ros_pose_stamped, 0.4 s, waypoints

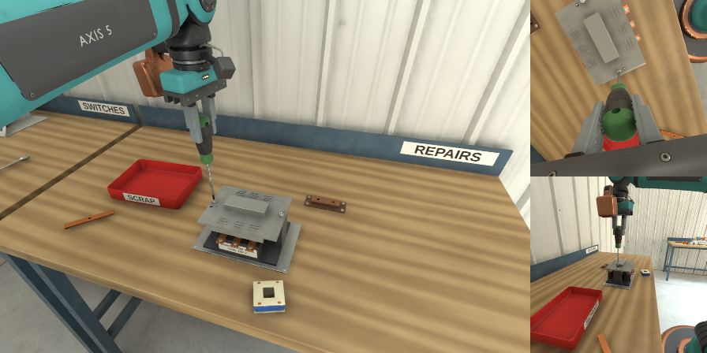R 559 -12 272, 0 0 -100, -98 19 0, 31. Base. Camera 146 -290 515, 76 28 -59, 34 -94 -2
pose: {position: {x: 0.5592, y: -0.0123, z: 0.2720}, orientation: {x: 0.636, y: -0.771, z: -0.001, w: 0.001}}
gripper: {position: 0.0311}
base: {forward: 0.0000, left: 0.0000, turn_left: 0.000}

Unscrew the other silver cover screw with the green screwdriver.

pose: {position: {x: 0.5570, y: -0.0114, z: 0.2725}, orientation: {x: 0.200, y: -0.980, z: -0.002, w: -0.001}}
gripper: {position: 0.0226}
base: {forward: -0.0002, left: 0.0002, turn_left: 0.000}
